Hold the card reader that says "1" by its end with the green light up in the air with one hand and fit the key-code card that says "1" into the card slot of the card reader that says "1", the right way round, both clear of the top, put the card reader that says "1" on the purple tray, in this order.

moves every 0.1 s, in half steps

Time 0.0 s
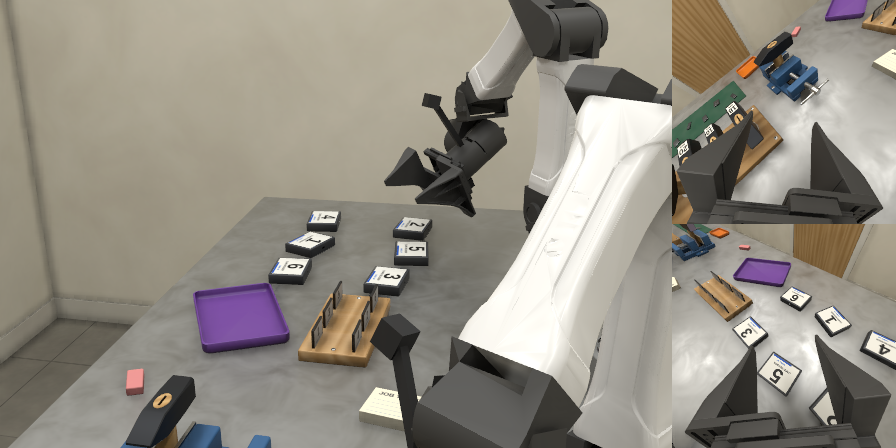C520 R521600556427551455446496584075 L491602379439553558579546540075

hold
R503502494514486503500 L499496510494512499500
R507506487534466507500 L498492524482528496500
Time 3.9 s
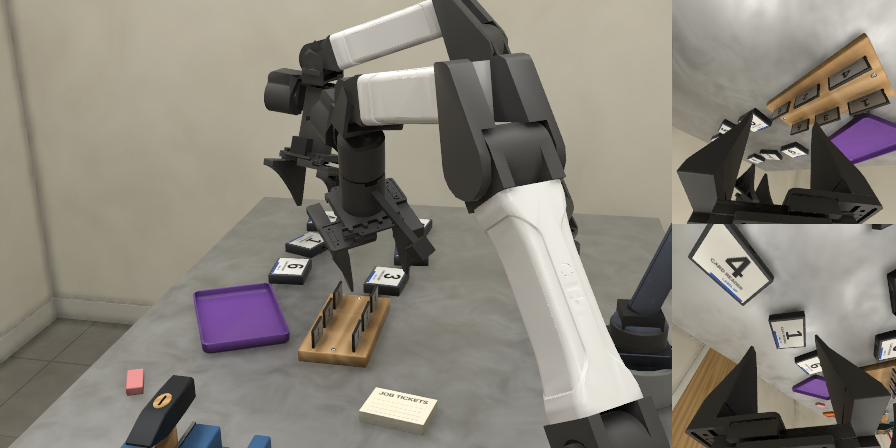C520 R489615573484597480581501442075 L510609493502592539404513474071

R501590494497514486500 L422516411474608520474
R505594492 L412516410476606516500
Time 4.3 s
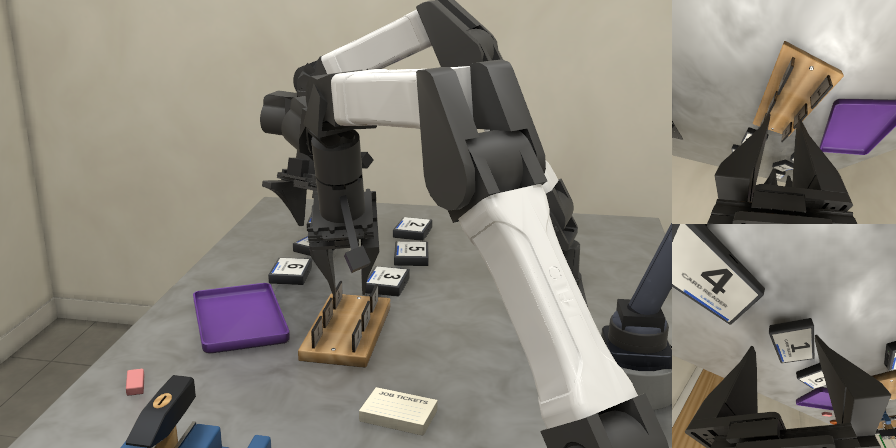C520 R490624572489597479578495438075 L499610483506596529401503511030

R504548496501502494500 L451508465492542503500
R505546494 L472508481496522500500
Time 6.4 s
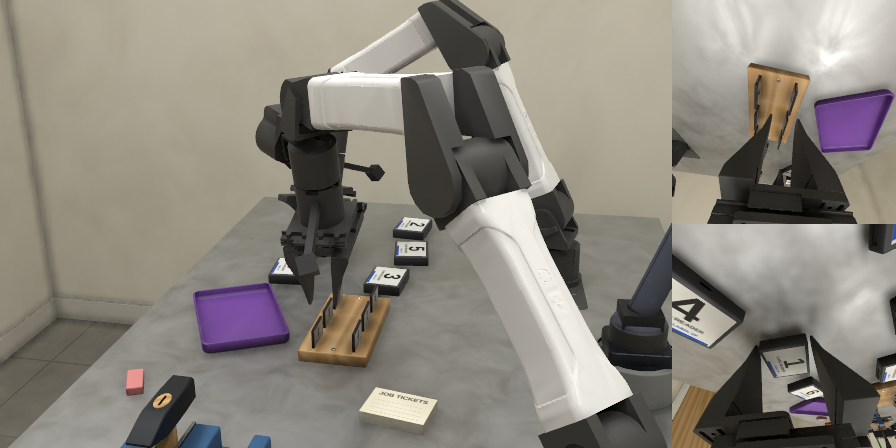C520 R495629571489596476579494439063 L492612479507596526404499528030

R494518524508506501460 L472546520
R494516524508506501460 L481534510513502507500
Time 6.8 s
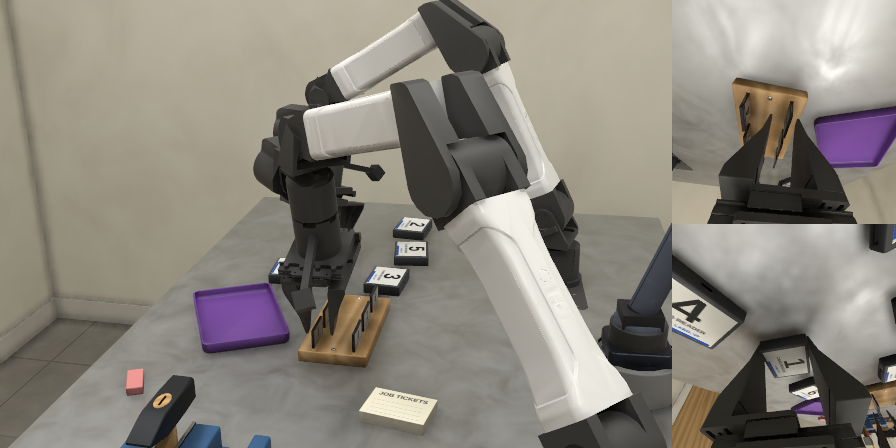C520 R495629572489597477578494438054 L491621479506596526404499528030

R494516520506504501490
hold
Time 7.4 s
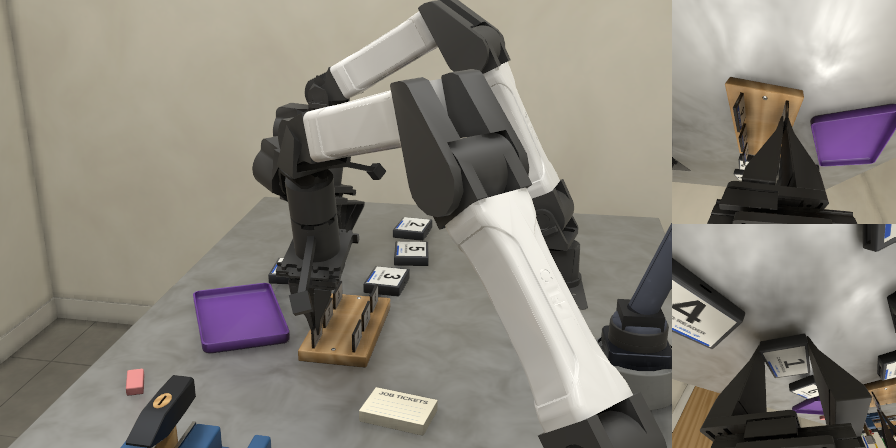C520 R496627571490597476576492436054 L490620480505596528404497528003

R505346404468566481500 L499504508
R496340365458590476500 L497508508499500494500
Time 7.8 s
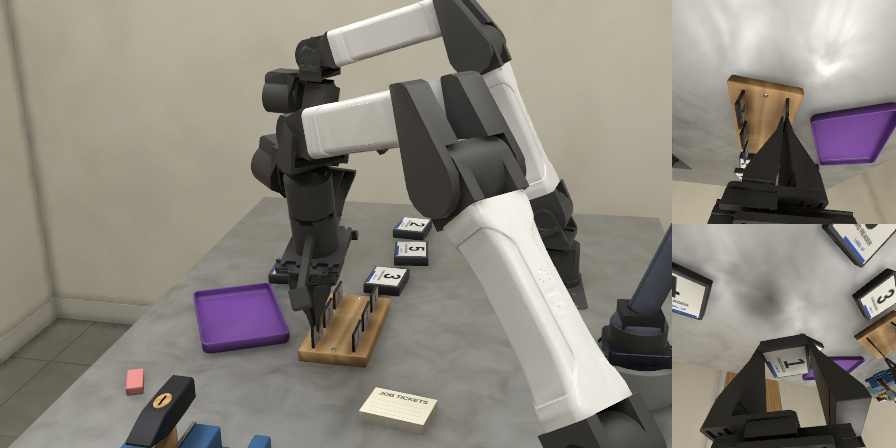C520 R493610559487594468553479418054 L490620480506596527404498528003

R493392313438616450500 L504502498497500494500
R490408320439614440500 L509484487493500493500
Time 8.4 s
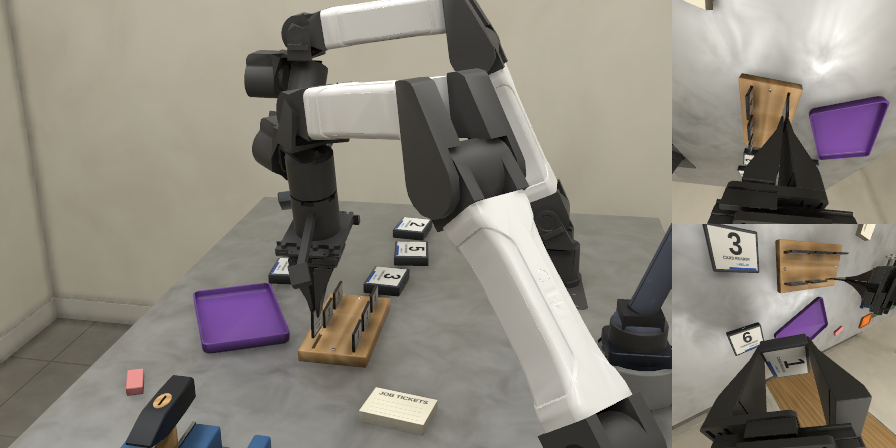C520 R491594529488583446485445418054 L491612477503598521405497531003

R472426347445594421500 L547334464454558570500
R467434352447590421500 L562330479455568580500
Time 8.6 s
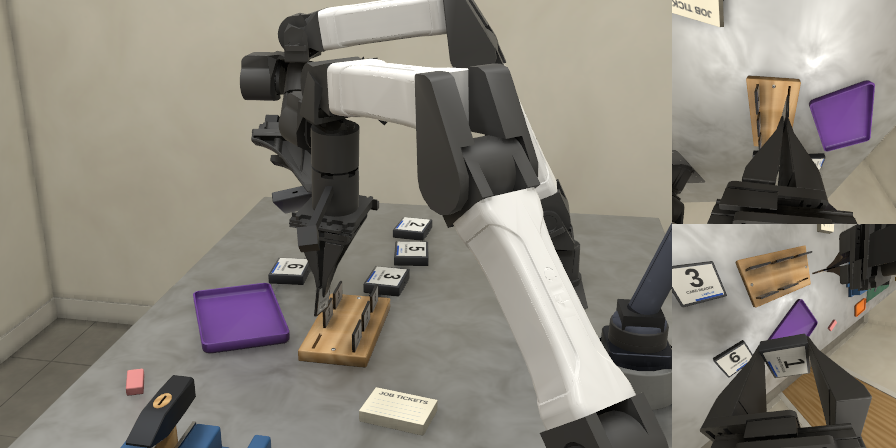C520 R490590519490579439462441429054 L495604477493599513410488542003

R464440362447586421500 L569332490458574587500
R463444370449582421500 L565348492458574587500
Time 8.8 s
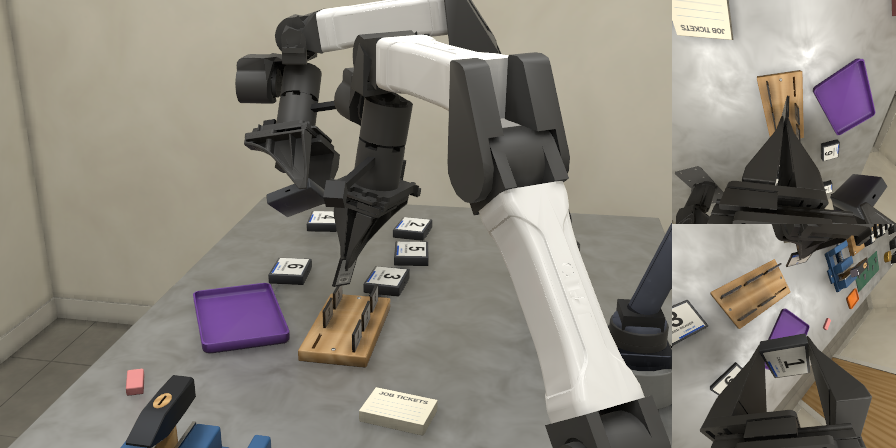C520 R488586511491574434442442442054 L502595478479597507422479559003

R465446376449578419500 L559372487456572586500
R468450383451574415500 L560396485456568586500
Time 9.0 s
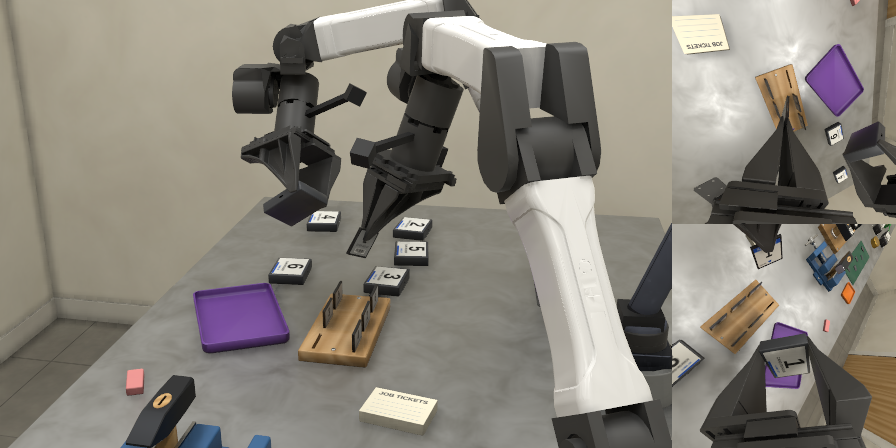C520 R487585503494569428425450458054 L507587479463593506437471572003

R470450389454570412500 L562416483456566586500
R469458395454566408500 L567430492460568589500
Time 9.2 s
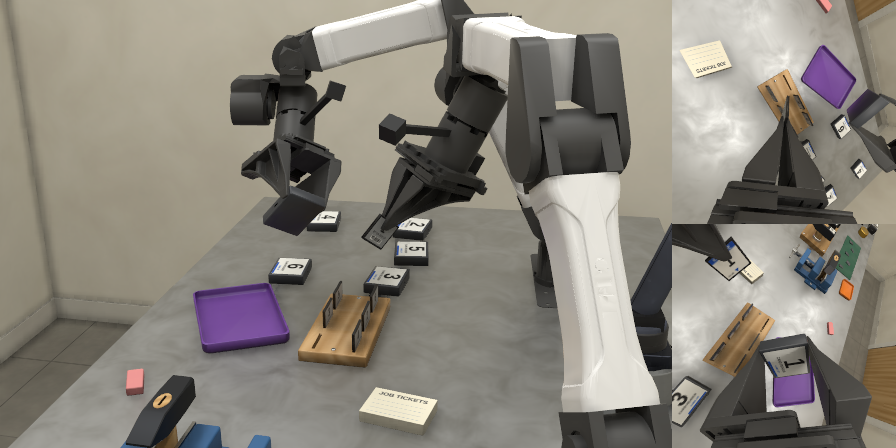C520 R485584496496564424412462473054 L513584477450586501453471584003

R471472399456562404500 L570434506470570590500
R470498405459558396500 L566450524481572581500
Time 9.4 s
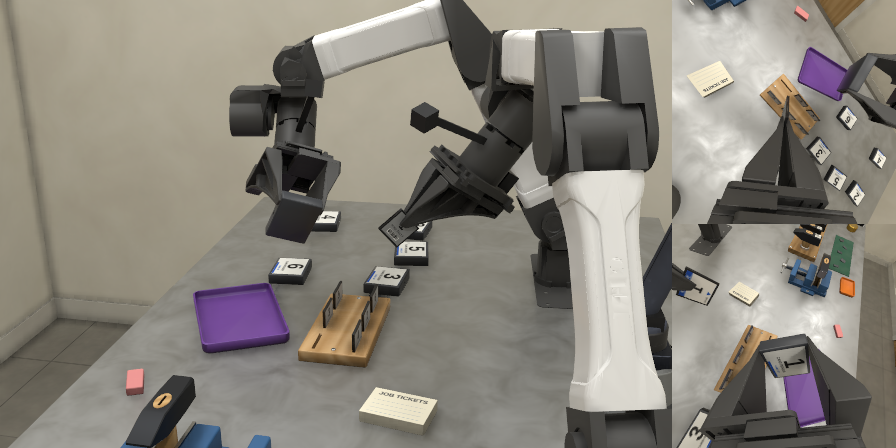C520 R484584490499559419403480486054 L519582476436577503472474592003

R474524411461552392500 L549470537486572569500
R479534418467544397500 L487494535491554553500
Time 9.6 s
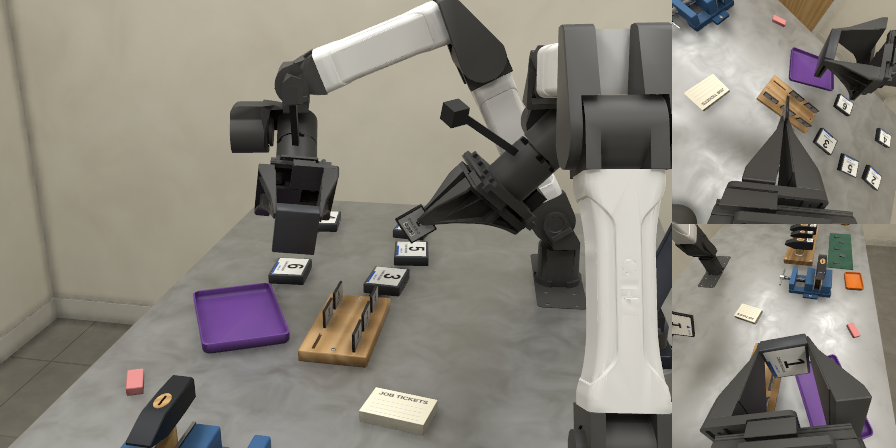C520 R484585484503553415400501497054 L524582477427568510491477597003

R484540428470536405500 L425512525497534538500
R493542441478524428500 L399518505500514520500
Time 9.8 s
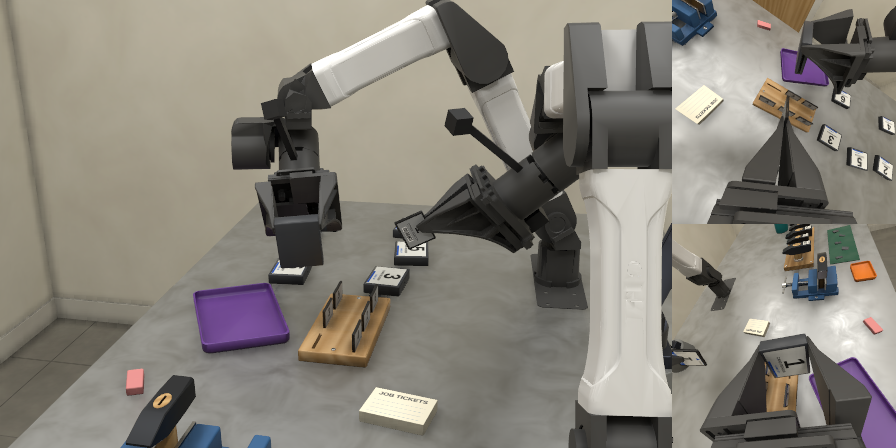C520 R484588479506548413402520504054 L521585478424563514501480598003

R502540456484512450500 L403516489503498508500
R505528470 L431502488506494503500
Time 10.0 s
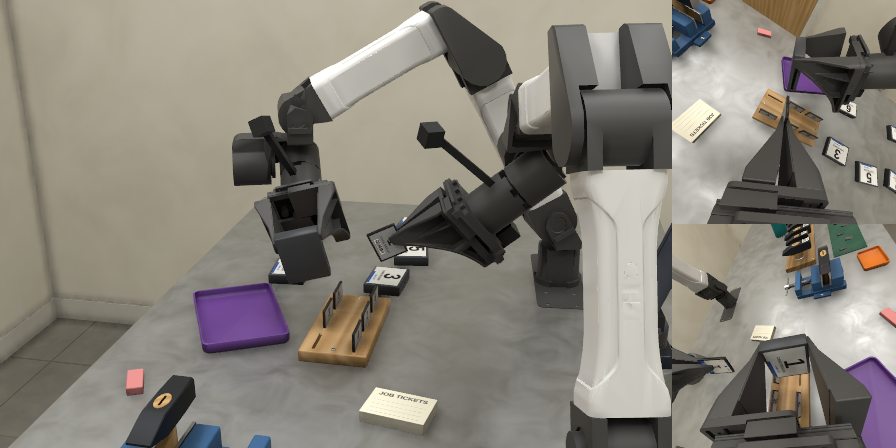C520 R484591476509545411405532506054 L513588477423562512500481598003

R504516482491502485500 L466492493
hold
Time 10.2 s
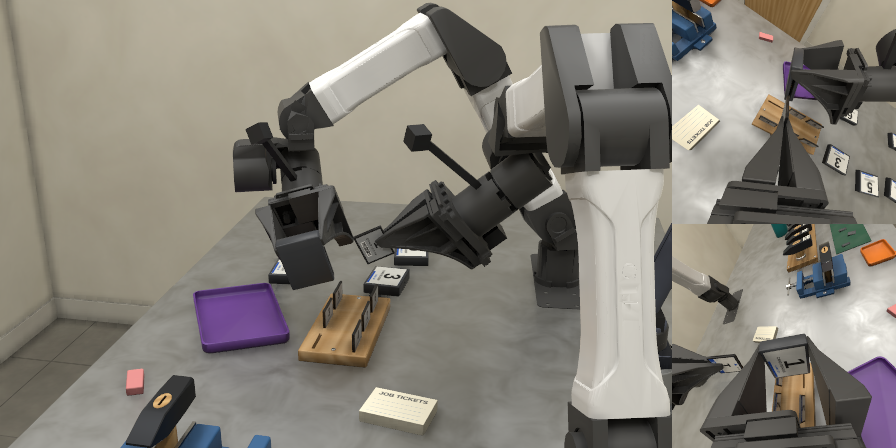C520 R484592476510545411406534507054 L510588476422562511499480598003

hold
L489482509511502507500
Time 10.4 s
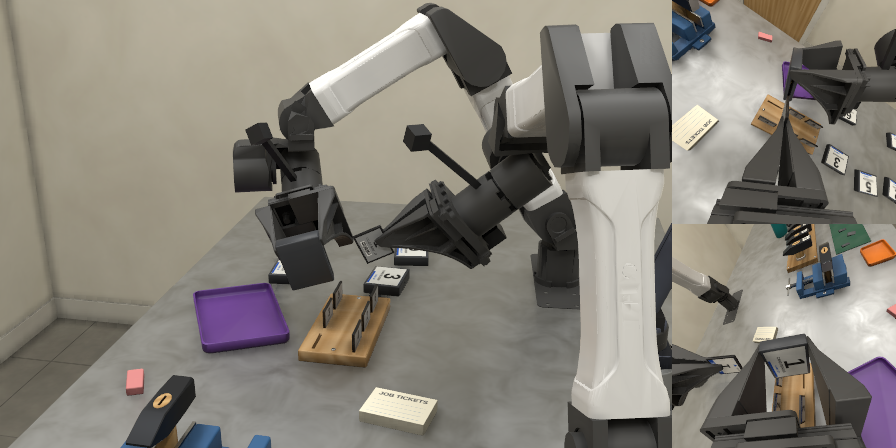C520 R484592475510545411406534507054 L510588476422562512499480598003

L482478520517502514500
L474480526520504518500
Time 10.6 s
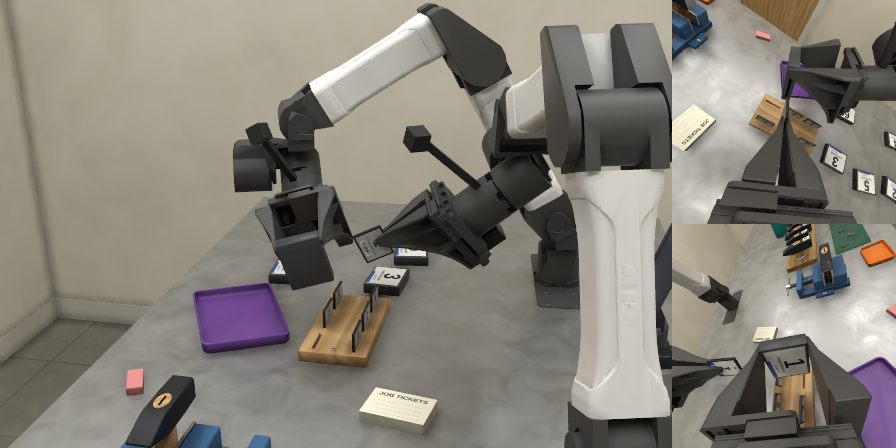C520 R484592475510545411406534507054 L510588477422561513500478598003

L464488525520504522500
L460514521512502521500
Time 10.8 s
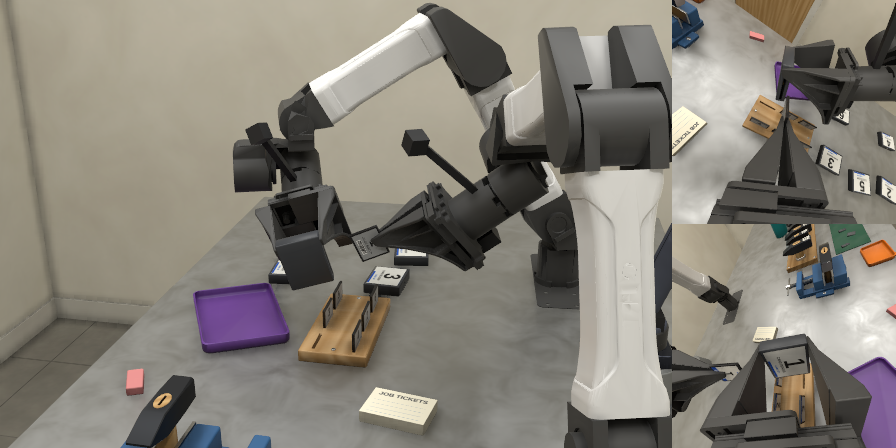C520 R484592475510545411406534507054 L508589479420558516501476597003

L459538512503502516500
L465542507497500512500
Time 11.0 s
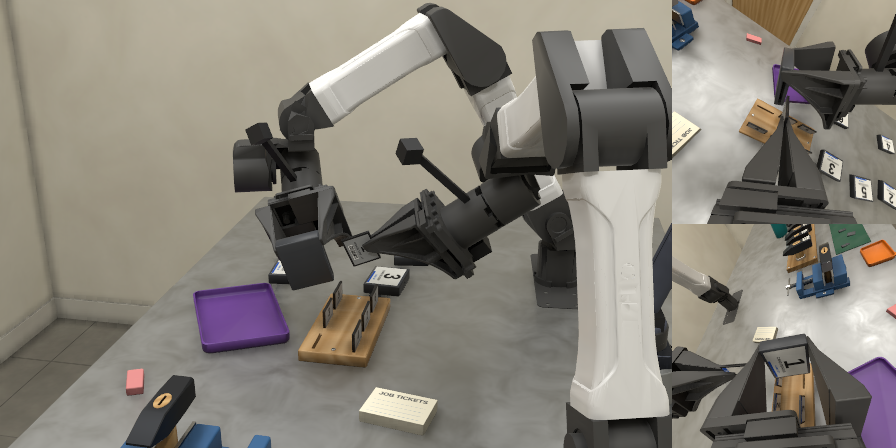C520 R484592475510545411406534507054 L506591479419556517502475597003

L472542501495498506500
L480536500494498503500
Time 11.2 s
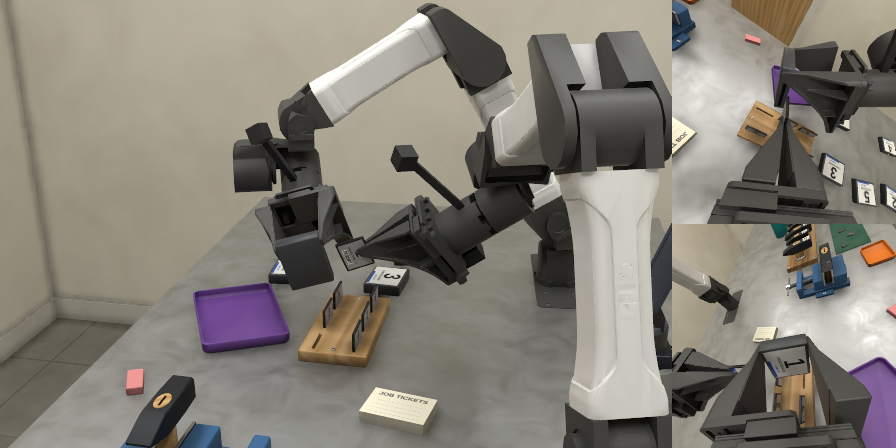C520 R484592475510545411406534507054 L504593480418555517503475597003

hold
hold
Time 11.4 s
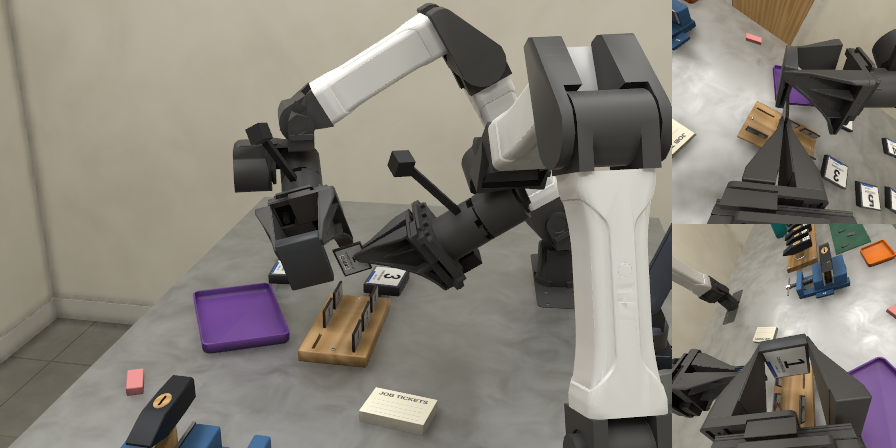C520 R484592475510545411406534507054 L504594480418555516502475597003

hold
R498506496496500498500 L488496495502498504500
R498506496498500500500 L483482490506498505500
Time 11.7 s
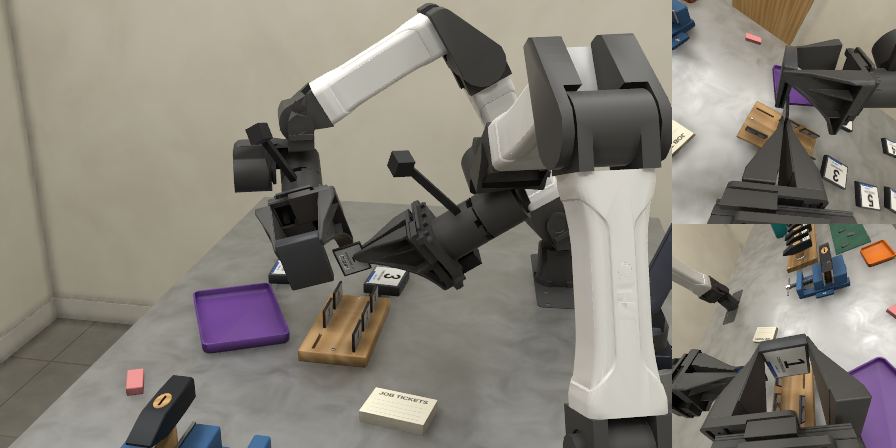C520 R484592475510545411406534507054 L504594480418555516502475597003

L477480488505496507500
R500504496498498500500 L473478486
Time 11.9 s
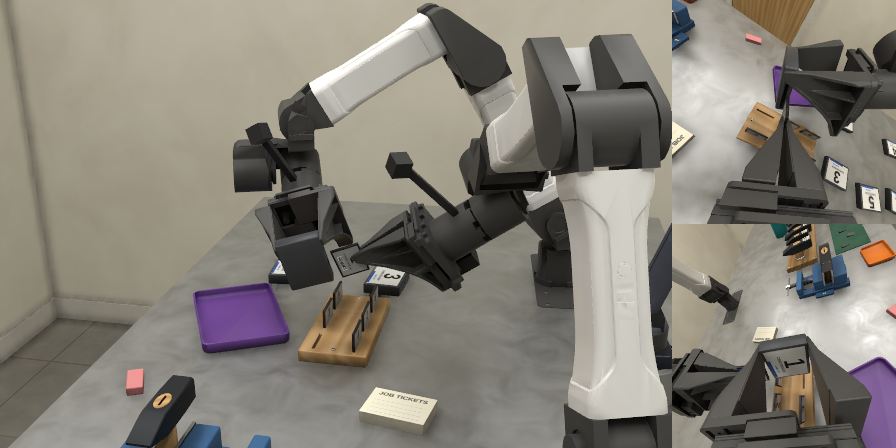C520 R484592475510545411406534507054 L503595479418555516502475597003

L475480484506494505500
R500504498 L478482482504496504500
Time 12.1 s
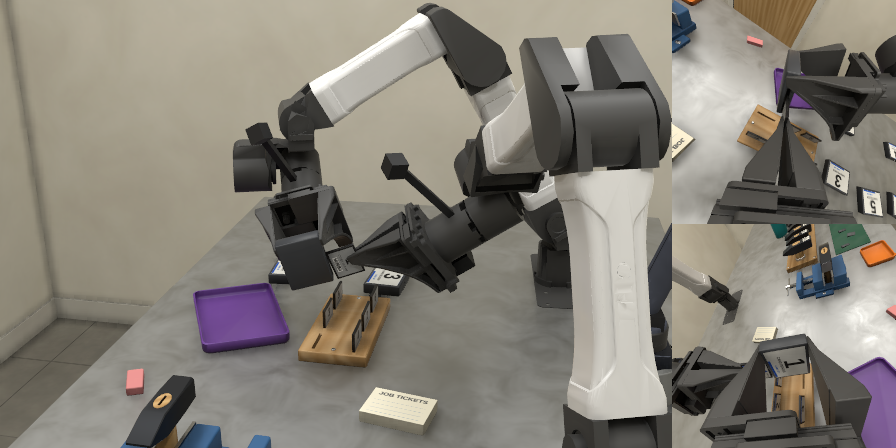C520 R484592475510545411406534507054 L502594479418555515501475597003

R500502500498500498500 L482486478502496502500
R502502502 L482492474
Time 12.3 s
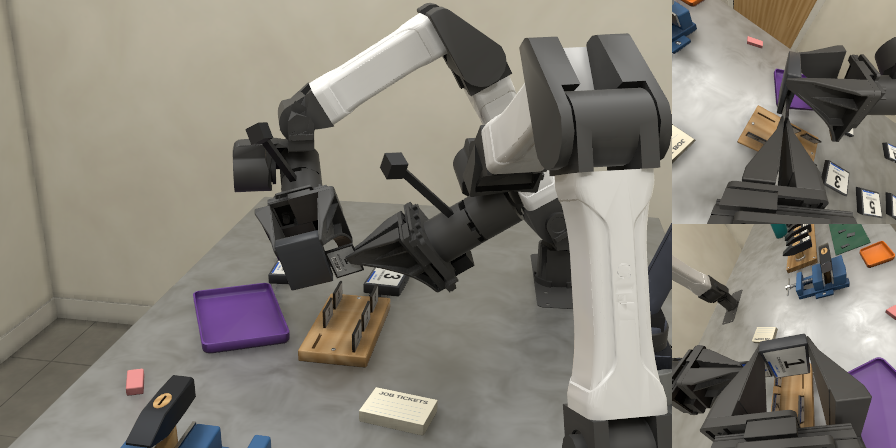C520 R484592476510545411406533507054 L501594478418555515501475597003

R500502504 L482494472500494502500
L483498470498494500500
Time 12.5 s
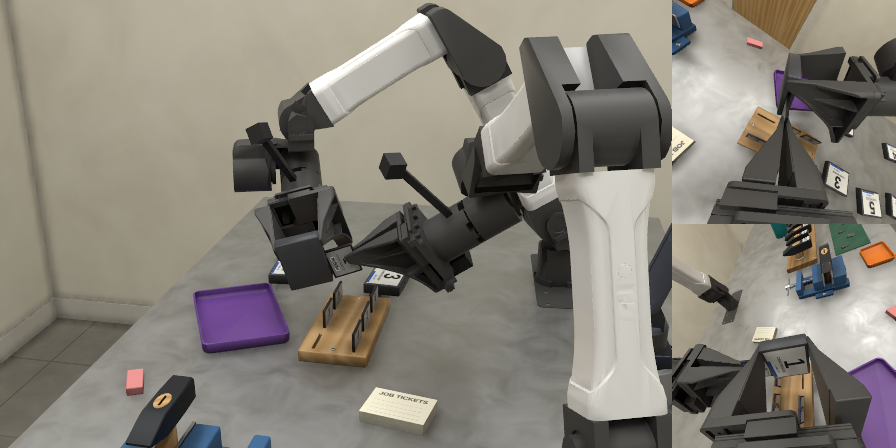C520 R484592476509545411406533507054 L501594478418554516501474597003

L485498471
L485498471
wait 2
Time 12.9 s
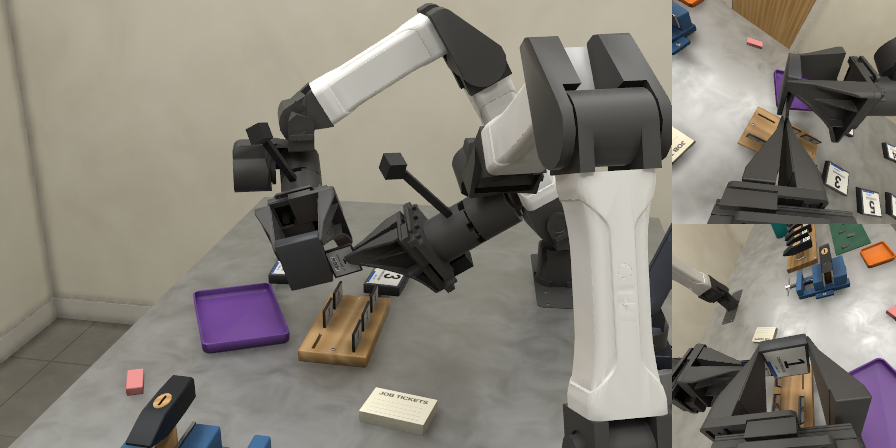C520 R484592476509545411406533507054 L501594478418555516502474597003

R502510500500500498500 L482490482495490506500
R502520498504498496500 L481476490495488510500
R506528501507498495500 L477448488499488514500
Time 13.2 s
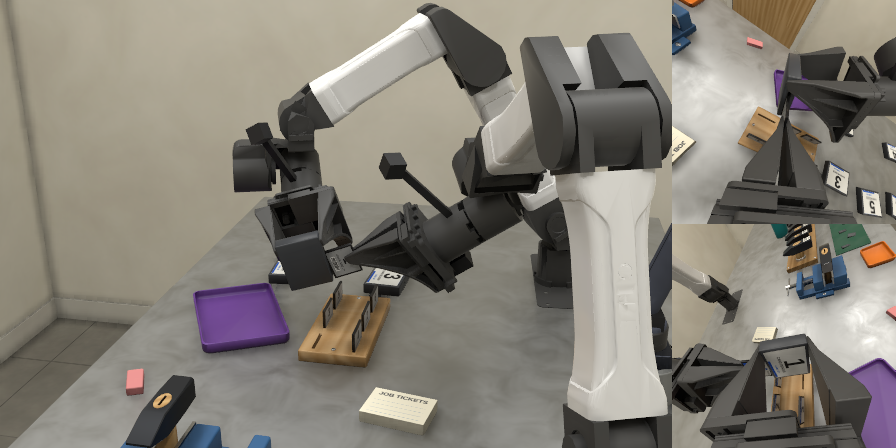C520 R484592476509545411406533507054 L501594478418555515501475597003

R508538503510496495500 L473418484505488516500
R510546505513496493500 L469404483510486523500
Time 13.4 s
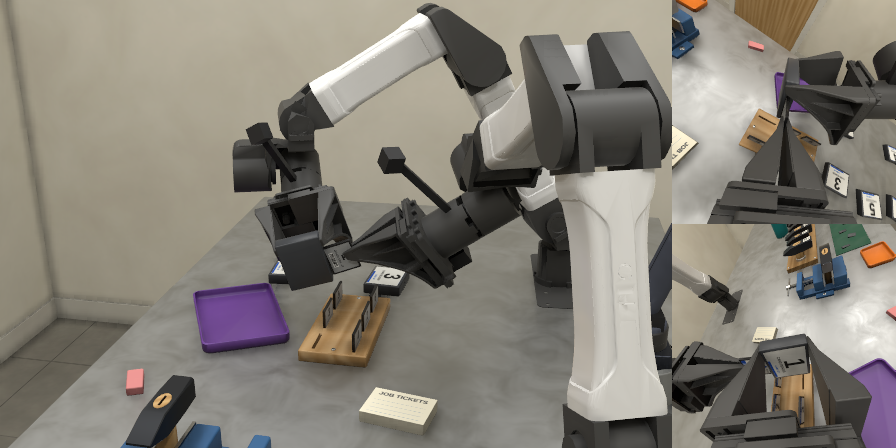C520 R484592475509545411406533507054 L500592478417555514500476597003

R511552507517496491500 L469404483512486527500
R513552507517496491500 L469432487507484531500
R516548505515496491500 L471460489503484534500
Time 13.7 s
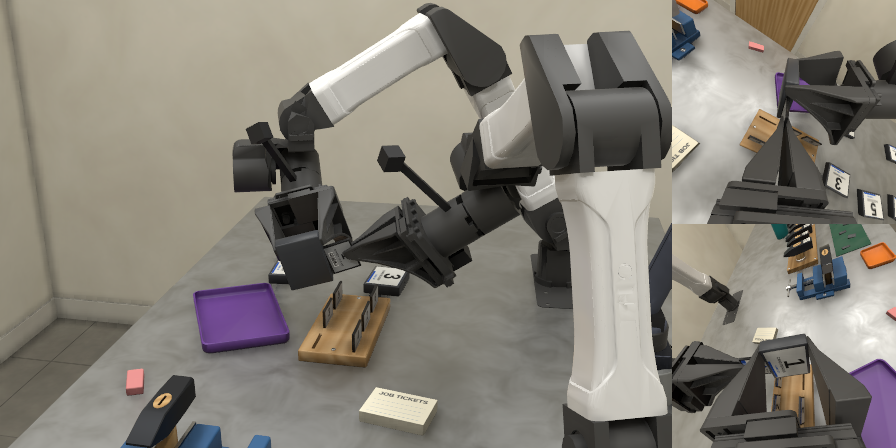C520 R484592475509545411406533507054 L500592477417555514500476597003

R516544503513496489500 L469472491501484536500
R518538502 L469476491501484538500
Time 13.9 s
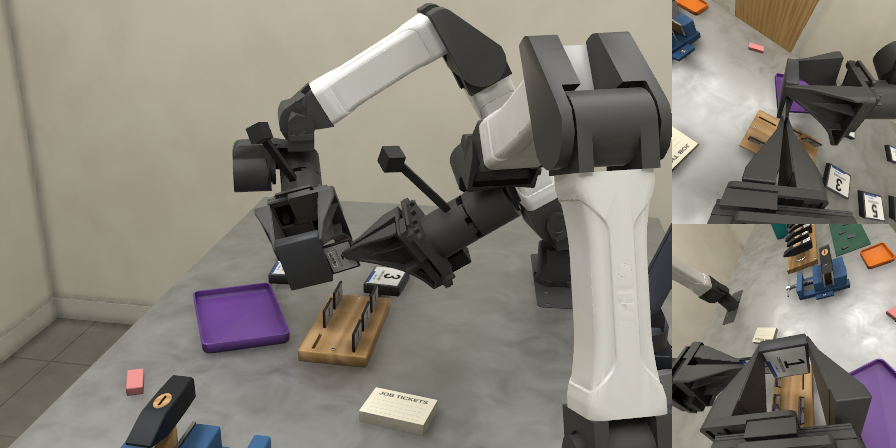C520 R484592475510545411406533507054 L500593478416553513500477597003

R518534502511496489500 L468482493501484538500
R518530500509496489500 L470486493501486532500
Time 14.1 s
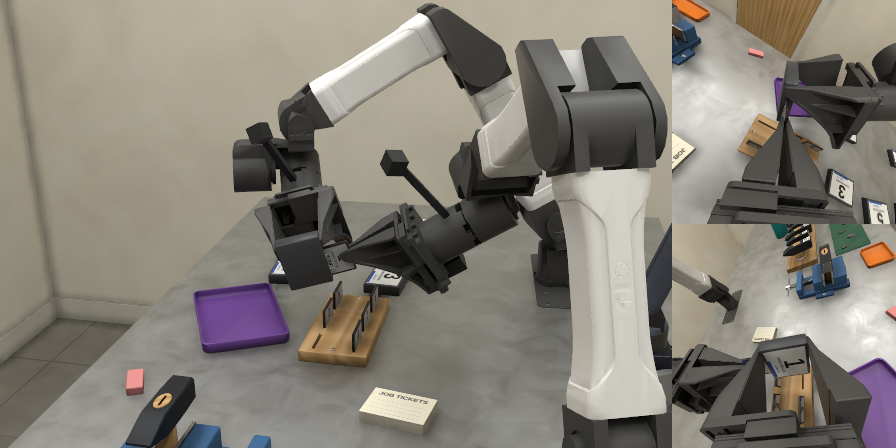C520 R484592475510545411406533507054 L499593478414549511500478597003

R518522498505496488500 L471492491500488526500
R516514495503496488500 L467500489496490518500
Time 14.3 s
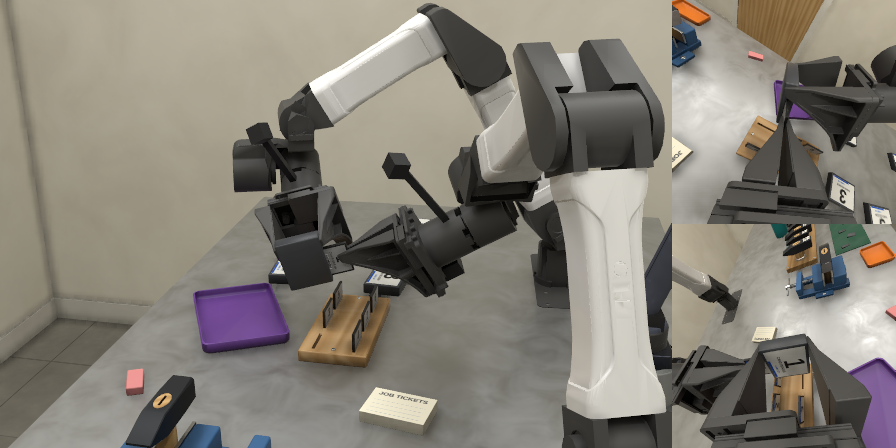C520 R484592475510545411406533507054 L499594478412547511500477597003

R517506491499496490500 L467510487495492512500
R515498489497498490500 L467520485493492507500
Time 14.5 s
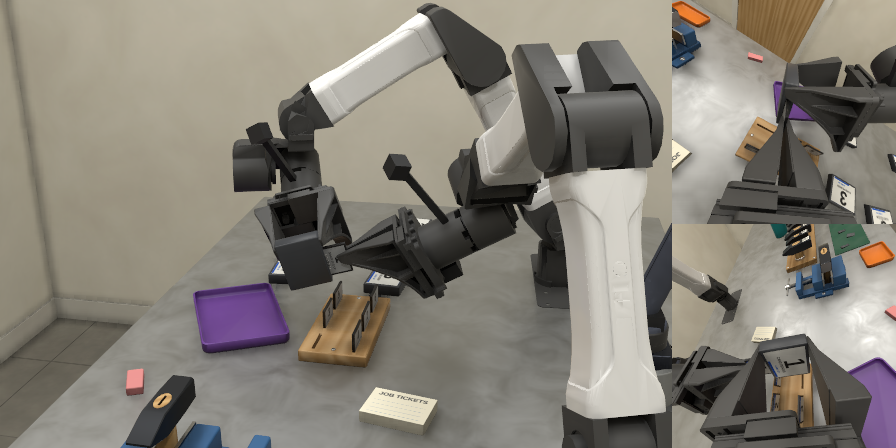C520 R484592476510545411406533507054 L498594478412546511500477597003

R515498489495498490500 L467522483
R517498489 L469520483491492505500
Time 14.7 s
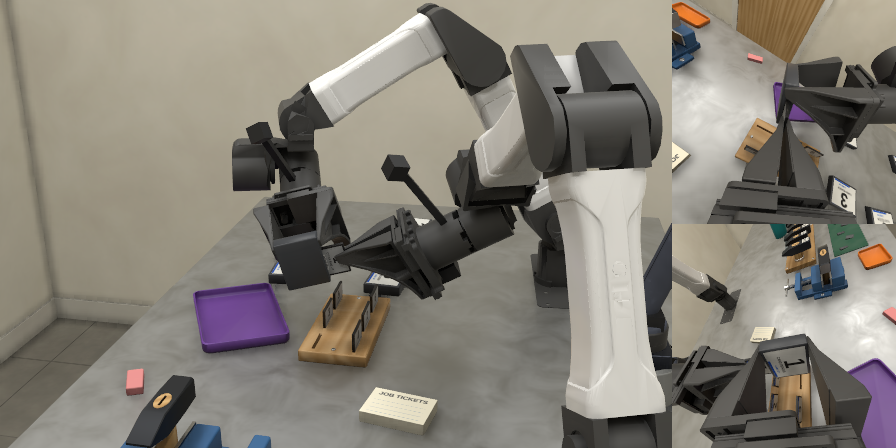C520 R484592475509545411405532506054 L498594478412545511500477597003

hold
hold
R529494487494496479500 L467502485504494504500
